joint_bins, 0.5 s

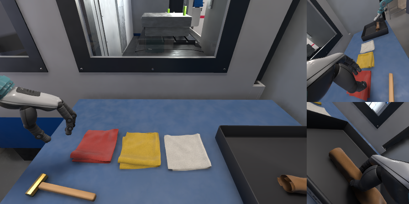R joints 112 113 -109 118 82 -44 -1, 390 -503 37, 1 0 -100, 99 12 1, 10, tips 18 32 125, 17 59 125, 4 56 124. L joints 96 72 -66 113 111 -73 -10, 458 250 187, -15 -9 -98, -58 82 1, 32, tips 15 -23 124, 21 -70 126, 4 -71 125. Torso joints 202. Base. Head 0 36. Camera 202 0 471, 81 0 -58, 0 -100 0

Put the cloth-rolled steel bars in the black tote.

127 128 126 127 131 132 122 1 128 128 128 128 128 128 128 128 128 128 128 128 128 128 128 128 86 128 128 128 128 128 128 128 128 128 128 128 128 128 128 128
